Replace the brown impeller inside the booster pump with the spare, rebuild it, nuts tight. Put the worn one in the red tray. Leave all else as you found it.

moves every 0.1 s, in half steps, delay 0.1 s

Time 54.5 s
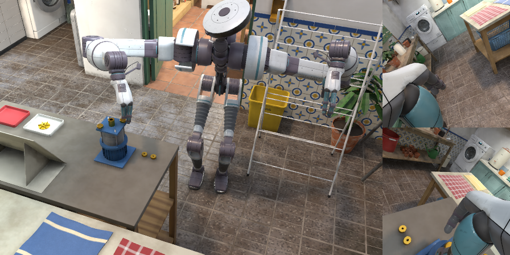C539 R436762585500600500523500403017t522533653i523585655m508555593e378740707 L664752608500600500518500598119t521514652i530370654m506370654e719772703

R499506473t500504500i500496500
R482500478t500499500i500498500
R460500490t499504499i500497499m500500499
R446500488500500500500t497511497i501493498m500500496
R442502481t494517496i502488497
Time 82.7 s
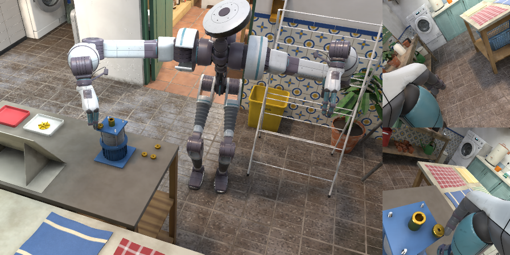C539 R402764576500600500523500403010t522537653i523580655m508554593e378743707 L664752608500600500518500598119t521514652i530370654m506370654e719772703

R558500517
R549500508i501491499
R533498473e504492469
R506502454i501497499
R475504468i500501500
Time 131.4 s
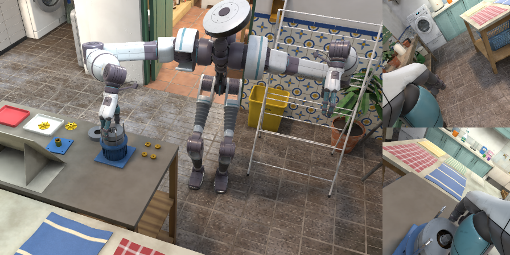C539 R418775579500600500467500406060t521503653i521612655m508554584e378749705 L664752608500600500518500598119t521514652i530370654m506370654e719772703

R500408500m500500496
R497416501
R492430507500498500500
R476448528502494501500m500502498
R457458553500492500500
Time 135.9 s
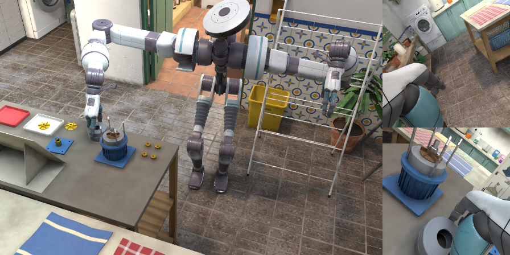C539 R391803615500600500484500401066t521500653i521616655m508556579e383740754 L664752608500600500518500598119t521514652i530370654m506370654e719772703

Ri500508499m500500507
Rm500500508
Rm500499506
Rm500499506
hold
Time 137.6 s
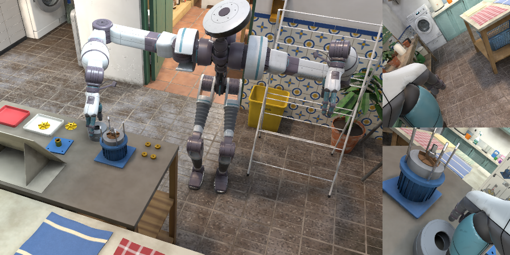C539 R391798615500600500484500401074t521493654i521620655m508554593e383739755 L664752608500600500518500598119t521514652i530370654m506370654e719772703

R515392478t500509499i500490500
R522392468t500509500i500490497
R532398456t500509499i501489490
R539406446t500509495i502489485
R549418435t502511488i503491484
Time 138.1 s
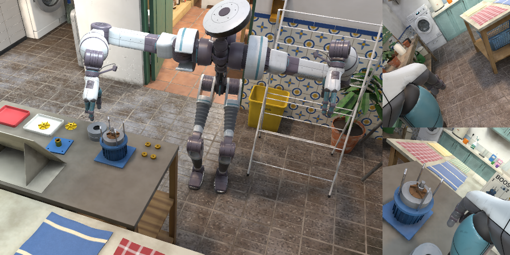C539 R395773609500600500484500401049t521508653i521601651m508554593e381741746 L664752608501600500518500598119t521514652i530370654m506370654e719772703

R554428428t503511484i503491490
R560444420t502507486i502491495
R563456415t501507491i501497499e495506376
R562478416t500508496i500497500e501502390
R558496425t500503500
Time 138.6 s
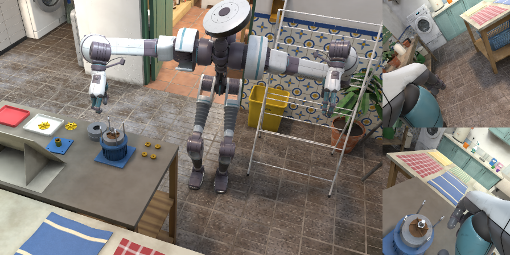C539 R409756591500600500484500401027t524523635i525587635m508554593e377744717 L664752608501600500518500598119t521514652i530370654m506370654e719772703

R544524445t499499502i500497499m500500499
R528542465t500496499i500499500m500500501
R511556485t500500498i500499500m500500501
R504562495t501505498
R499554502
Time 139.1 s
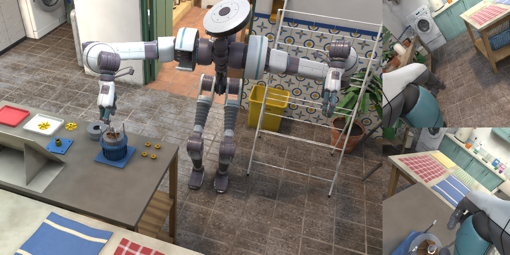C539 R418762578500600501484501401024t524525634i525585635m508554593e379746703 L664752608500600500518500598119t521514652i530370654m506370654e719771704

R500538500t500505500m500500499
R500518500t500502499i500497499m500500498
R500506500t500499500i500499500m500500499
Rt500499500i500499500
Rt500501500i500502500m500500501
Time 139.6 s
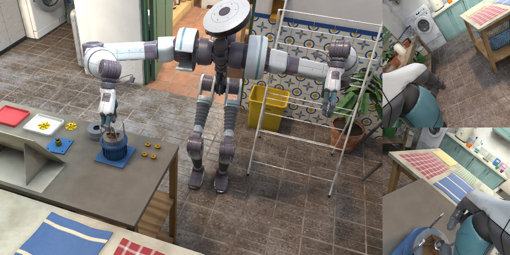C539 R418770578500600500484500401017t524531633i526583635m508554592e378748705 L664752608500600500518500598119t521514652i530370654m506370654e718771704

Ri500501500
R499508502t500501500
R500522504
R500536504
R501542503
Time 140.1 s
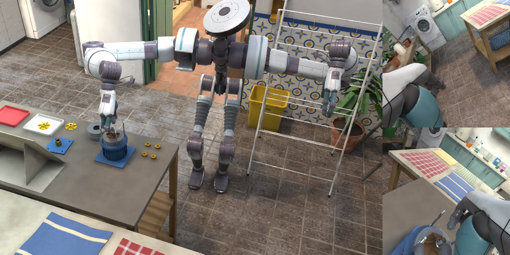C539 R418773579500600500484500401017t524532633i526584635m508554593e378748706 L664752608500600500518500598119t521514652i530370654m506370654e718771704

R499538502
R500528500
R500516500
hold
hold
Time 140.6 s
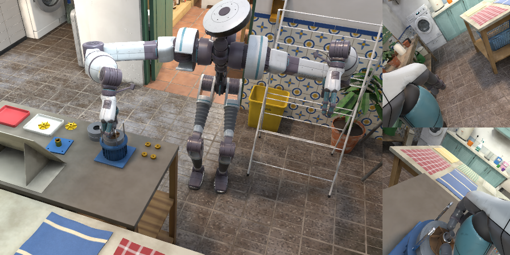C539 R418780579500600500484500401017t524532633i526584635m508554593e378750708 L664752608500600500518500598119t521514652i530370654m506370654e718771704

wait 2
Rt500502500i500499500
Rt500505500i501495500
hold
Ri501496500
Ri500496500
Rt500501500i500496500
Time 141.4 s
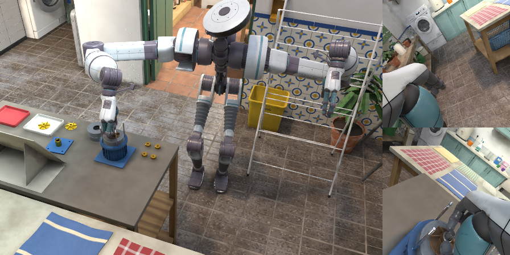C539 R418780579500600500484500401010t524537633i527579635m508554593e378750709 L664752608500600500518500598119t521514652i530370654m506370654e718771704

Rt500502500i500496500
Rt500503500i501496500
Rt500503500i501496500
Rt500499500i500499500
Rt500501499i500498499m500500498
R500502500t500503498i500497498m500499496
Rt501505498i501496498
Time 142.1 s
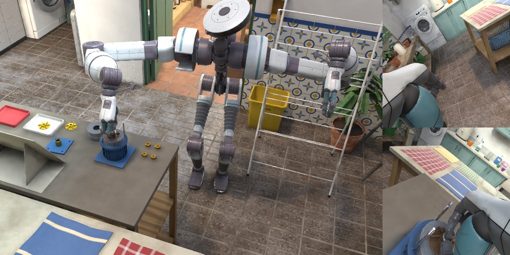C539 R418780579500600500484500401007t524538633i527575635m508554593e378750708 L664752608500600500518500598119t521514652i530370654m506370654e718771704

R500500500t501506498i501494498m500500496
R500496500i501495498m500500496
R500490500m500500496
R500482500m500500496
R500466500i501494498m500500496e499488497
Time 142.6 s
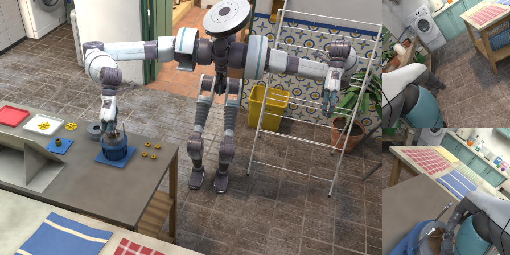C539 R418779579500600500484500401004t525540633i527574635m509554586e378750708 L664752608500600500518500598119t521514652i530370654m506370654e718771704

R500448500t500505498m500500496
R500428500
R499420502m500501497
R491428500
R479446501
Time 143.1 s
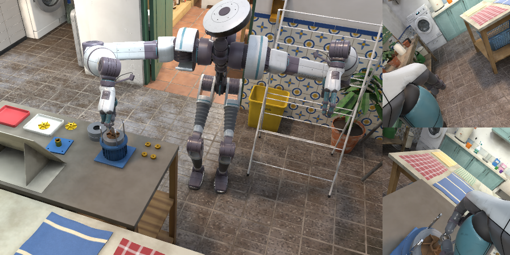C539 R418766579500600500484500401004t524540633i527574636m509554581e378747705 L664752608500600500518500598119t521514652i530370654m506370654e719771704

R452472504
R423496508
R404524512
R399542512
R400560510
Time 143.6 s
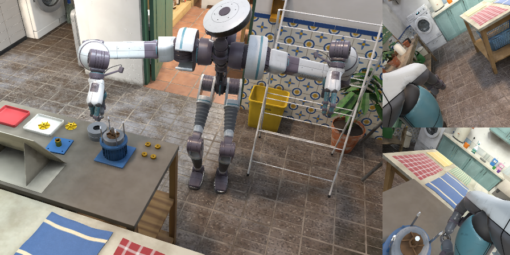C539 R404760581500600500484500401005t524540633i527574636m509555579e378746709 L664752608500600500518500598119t521514652i530370654m506370654e718772704

R407572509
R418582510
R425590509
R437598508
R446604506
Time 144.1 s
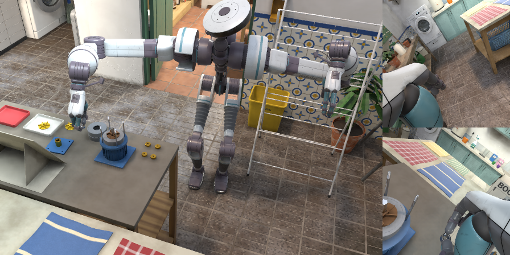C539 R382778583500600500484500401005t524540633i527574636m509555579e377747720 L664752608500600500518500598119t521514652i530370654m506370654e718772704

R463606504
R472606502
R486594502
R493578501
R497556501
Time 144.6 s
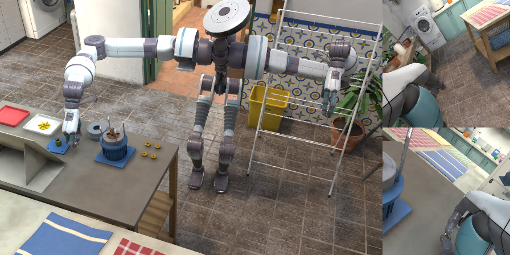C539 R373804584500600500484500401005t524540633i527574636m509555579e378750723 L664752608500600500518500598119t521514652i530370654m506370654e718772704

R499536502
R502518501
hold
R500500500
hold
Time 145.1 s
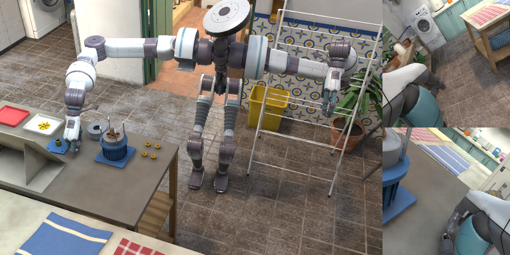C539 R373813584500600500484500401005t524540633i527574636m509555579e378751723 L664752608500600500518500598119t521514652i530370654m506370654e719771704

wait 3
R499502502
R500506504
R500510504
R499512502
R500514500
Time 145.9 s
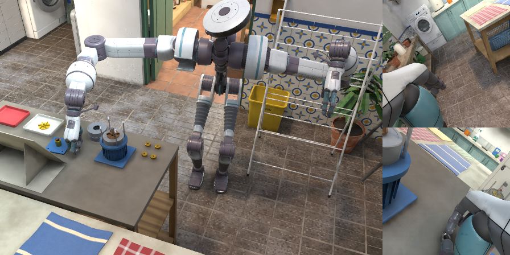C539 R372814585500600500484500401005t524540633i527574636m509555579e378750724 L664752608500600500518500598119t521514652i530370654m506370654e719771704

R500514500
R500500500
hold
hold
hold
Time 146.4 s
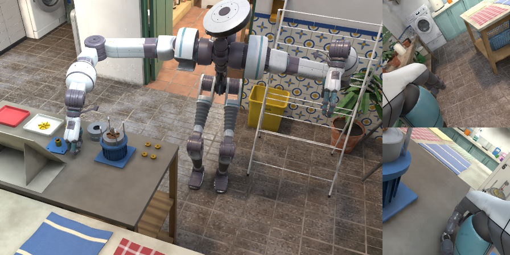C539 R372815585500600500484500401005t524539633i527574635m509555579e378751724 L664752608500600500518500598119t521514652i530370654m506370654e718772704

Rt502505499i501494497m500501499
hold
Rt501505499i500495498
R500500500t500502499i500498499
Rt499500499i500501500m500499501
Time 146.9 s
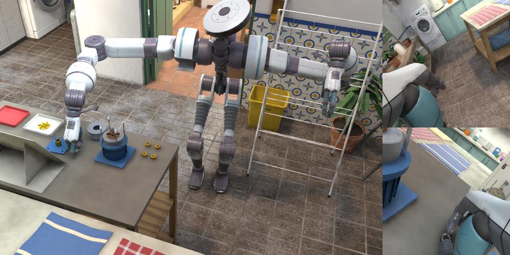C539 R372814585500600500484500401005t525539634i527573635m509556579e378751724 L664752608500600500518500598119t521514652i530370654m506370654e719771704

Rt499499499
Ri500502500
Rt500498500
Rt500497500i500503500m500500501
Rt500494501i499507500m500499506
Rt500492501i499509500m500499509
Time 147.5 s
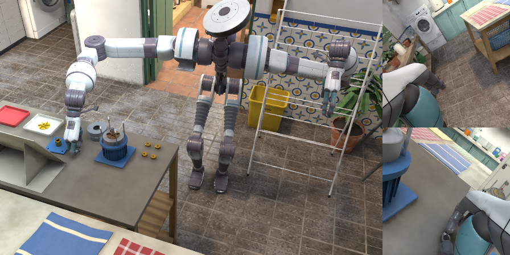C539 R372814585500600500484500401009t524537633i527576635m509555580e378751724 L664752608500600500518500598119t521514652i530370654m506370654e719771704

Rt500495500m500499509
R500494500t500498500i499504500m500500507
R500474500
R503446499m500501503
R512416499
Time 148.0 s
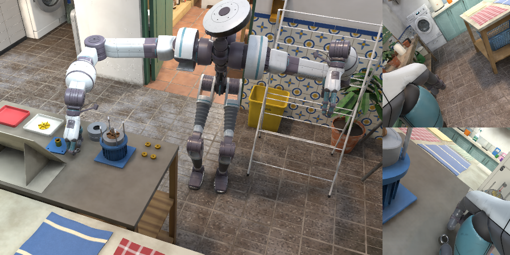C539 R372811585500600500484500401018t524531633i525585635m509554591e378750724 L664752608500600500518500598119t521514652i530370654m506370654e719772704

R524400496500498500500
R537392493
R548398492
R557402492500498500500
R566406492
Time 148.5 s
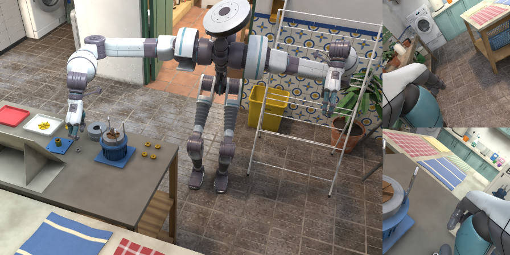C539 R380787584499600500485500401018t524531633i525585635m509555593e378749723 L664752608501600500518500598119t521514652i530370654m506370654e719771704

R573410490501498498500
R578416489503498499500e500496453
R584422487503496499500
R586428486
R588440487500498500500
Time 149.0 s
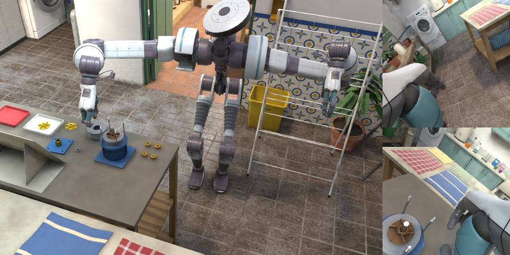C539 R399765581500600500487500401018t524531633i525585635m509555593e378748714 L664752608501600500518500598119t521514652i530370654m506370654e719771704

R581454488500498500500
R571474491
R554498493
R533526496500498500500
R514548498
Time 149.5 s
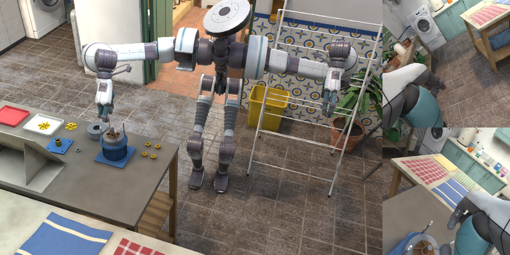C539 R417758578500600500488500401018t524531633i525585635m509555593e379749702 L664752608500600500518500598119t521514652i530370654m506370654e718771704

R504564502
R502564501
R500552500e499502517
R500534500
hold
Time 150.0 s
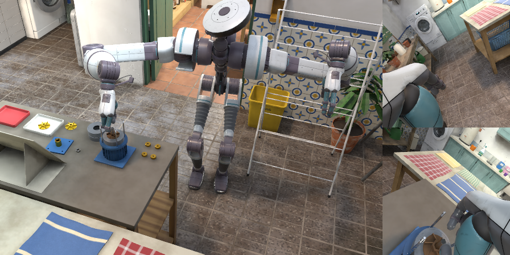C539 R418772578499600500489500401018t524531633i525585635m509555593e378751705 L664752608500600500518500598119t521514652i530370654m506370654e718771704

R500506500
R500500500
hold
R500500500t500501500
R499510502
R499526502
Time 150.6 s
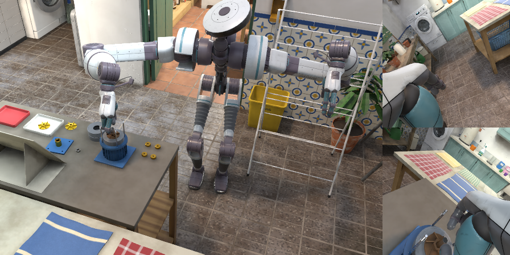C539 R418773578500600500489500401018t524531633i525585635m509555593e378751706 L664752608500600500518500598119t521514652i530370654m506370654e718771704

R499538502
R499542502
R501536503
R502526501
R500516500
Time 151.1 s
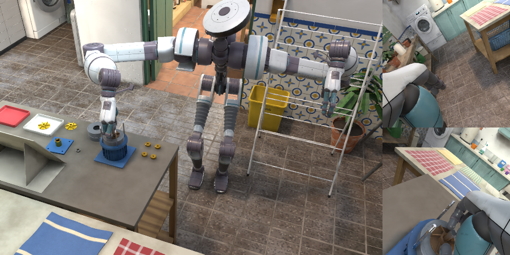C539 R418782579500600500489500401018t524532633i525585635m509555593e378752709 L664752608500600500518500598119t521514652i530370654m506370654e718771704

hold
hold
hold
Rt500502500i500497500
Rt500504500i501495500
Rt500504500i501495500
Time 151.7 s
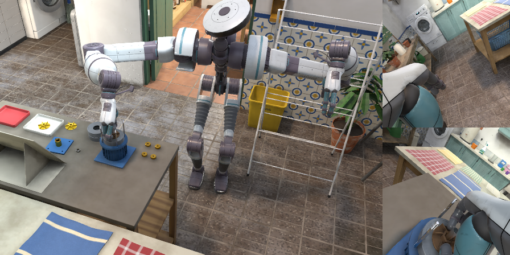C539 R418783579500600500489500401017t524532633i525585635m509555593e378753709 L664752608500600500518500598119t521514652i530370654m506370654e718771704

Rt500503500i501495500
Rt500502500i500495500
Rt500497500i500495500
Rt500498500i500499500
Rt500501499i500499499m500500499
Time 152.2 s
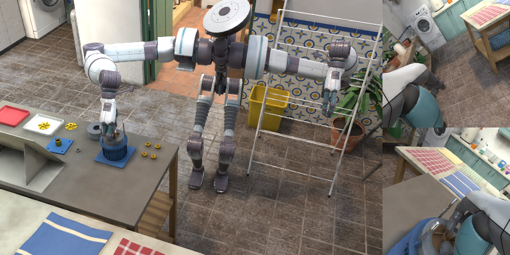C539 R418783579500600500489500401011t524535634i526577636m509555593e378753709 L664752608500600500518500598119t521514652i530370654m506370654e718771704

Rt500504498i500497498m500499496
Rt500502499i500498499
Rt500502499i500497499m500500496
R500498500m500500496
R500496500m500500496
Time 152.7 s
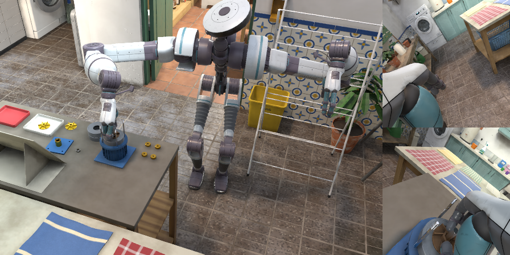C539 R418783579500600500488500401010t524535633i526577635m509554588e378753709 L664752608500600500518500598119t521514652i530370654m506370654e718771704

R500494500m500500497
R500490500
R500484500
R500474500
R500458500
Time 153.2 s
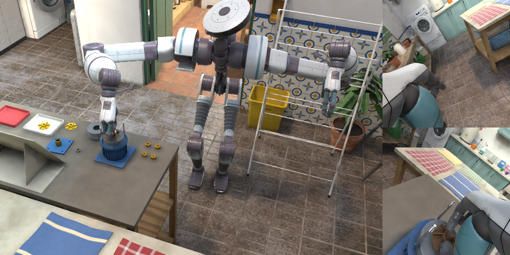C539 R418781579500600500488499401009t524536633i526577635m509554585e378752709 L664752608500600500518500598119t521514652i530370654m506370654e718771704

R500440500
R500420500e501482479
R497412501500502500500
R489422504502506501500
R474444512503514499500t500502499
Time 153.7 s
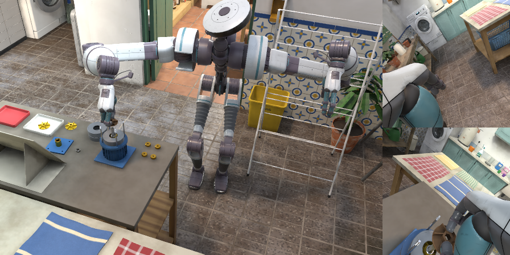C539 R418763579500600499488499401009t524536633i526577635m509554585e378749705 L664752608501600500518500598119t521514652i530370654m506370654e718771704

R444470524501520498500m500501499
R418490538500524500500
R398506547500526500500
R395516550500524500500
R393528549502522501500
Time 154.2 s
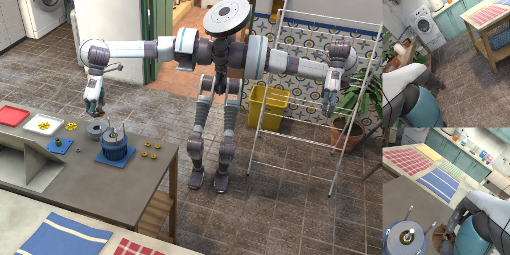C539 R400759587501600500470500405010t524536633i526577635m509555584e378747713 L664752608500600500518500598119t521514652i530370654m506370654e718772704

R393532549501522503500
R395534550499522502500
R395534550499520502500
R395536550500518500500
R395538548500518500500
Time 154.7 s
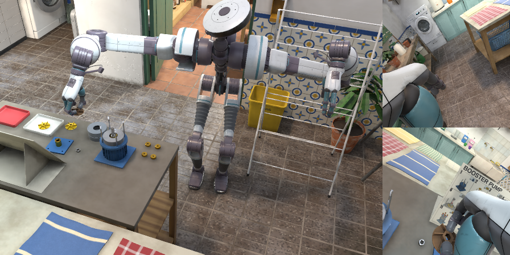C539 R374767600500600500453500412010t524536633i526577635m509555584e378743732 L664752608500600500518500598119t521514652i530370654m506370654e718772704

R395540548500518500500t500503499
R397538549499518502500i500496499m500500498e507490545
R397540549499516502500
R395538548499516502500i501496499m500500498
R395542550502516501500t501504498i501496498m500500498
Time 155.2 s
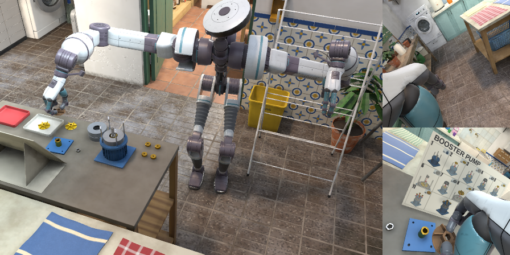C539 R348776612500600500441500420010t524536633i526576635m509555582e380740744 L664752608500600500518500598119t521514652i530370654m506370654e718772704

R397540549499516502500i501495498m500500498
R397540549499514502500t501505498m500501498
R395538548499514502500
R395540548500514500500
R396540546499514502500m500500499
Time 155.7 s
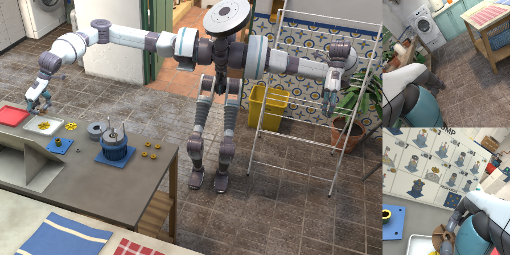C539 R321786624500600500431500428010t524536633i527576635m509556579e381737749 L664752608500600500518500598119t521514652i530370654m506370654e718772704

R395540548499514502500e499508497
R395538548501512503500e498510490
R395536548499512502500e493514481
R398536547499512502500
R398534547499510502500
